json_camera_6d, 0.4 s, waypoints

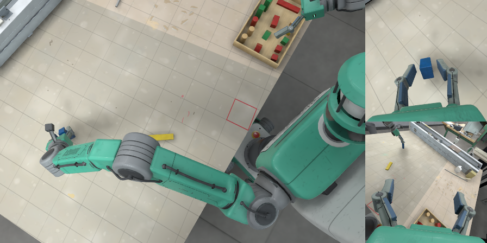R 271 -323 799, -87 8 48, -3 -99 10, 116. L -466 47 1035, -31 -37 88, 86 -50 9, 48. Base. Camera 1120, 0 -18 -98
{"right": {"position": [0.271, -0.323, 0.799], "rotation": [-0.488, -0.071, -0.870, -0.033, -0.994, 0.100], "gripper": 0.116}, "left": {"position": [-0.466, 0.047, 1.035], "rotation": [-0.408, -0.780, -0.475, 0.859, -0.504, 0.090], "gripper": 0.048}, "base": [0.000, 0.000, 0.000]}

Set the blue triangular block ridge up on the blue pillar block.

{"right": {"position": [0.271, -0.323, 0.799], "rotation": [-0.487, -0.071, -0.871, -0.033, -0.994, 0.100], "gripper": 0.116}, "left": {"position": [-0.462, 0.051, 1.023], "rotation": [-0.406, -0.780, -0.476, 0.859, -0.504, 0.092], "gripper": 0.048}, "base": [0.000, 0.000, 0.000]}
